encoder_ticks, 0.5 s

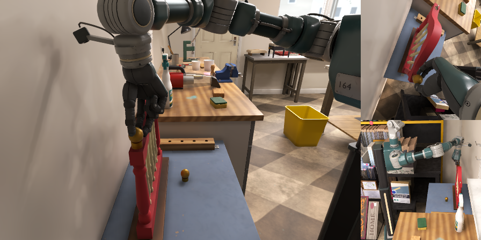R joints 105 13 -107 58 109 -96 163, 642 -23 1094, 20 42 -88, -47 -75 -47, 24, tips 15 28 124, 24 67 126, 6 66 125, -10 43 56, -22 41 51. Torso joints 745. Base. Camera 653 389 1295, -23 -88 -41, -97 25 -1
3245,2192,835,2707,3291,952,3901,24,15,28,124,24,67,126,6,66,125,-10,43,56,-22,41,51,745,0,0,2048

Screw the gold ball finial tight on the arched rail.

3238,2192,847,2701,3238,948,3647,36,15,20,124,24,75,126,5,73,125,-10,42,57,-22,40,52,745,0,0,2048
